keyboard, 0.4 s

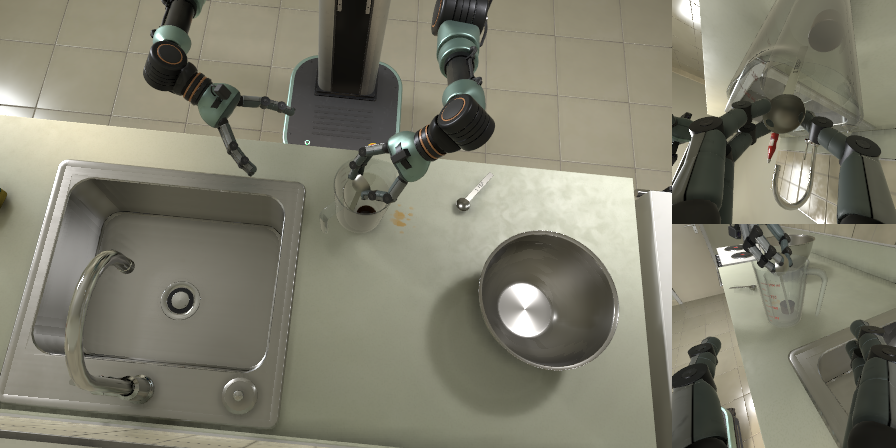R -97 983 510, 82 34 -46, -49 0 -87, 126, tips 0 -75 145, 12 74 146, -12 73 147. L 87 964 411, -66 73 -15, 40 18 -90, 26, tips 0 24 145, 12 -21 146, -12 -18 146. Camera 1284, 4 95 32, 100 -4 0

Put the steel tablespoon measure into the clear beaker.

L> r3 w1 z9 thumb 0 8 1 index 0 -9 1 middle 0 -7 0
